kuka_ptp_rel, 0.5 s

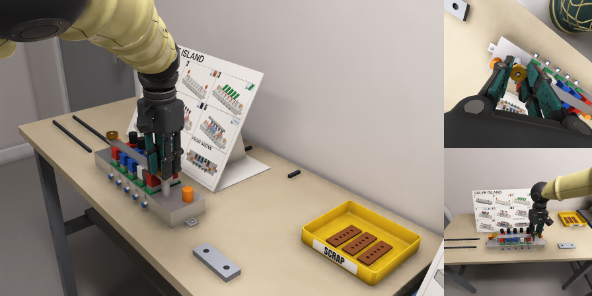R joints 161 60 11 127 -73 -65 -146, 547 -405 117, 1 0 -100, -13 99 0, 26. Torso joints 606. Camera 17 -1045 570, 66 60 -45, 67 -74 0

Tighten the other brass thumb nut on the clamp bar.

PTP_REL {A1 1.02, A2 -4.68, A3 -3.44, A4 -0.04, A5 2.94, A6 4.26, A7 37.73}
GRIP(0.0)
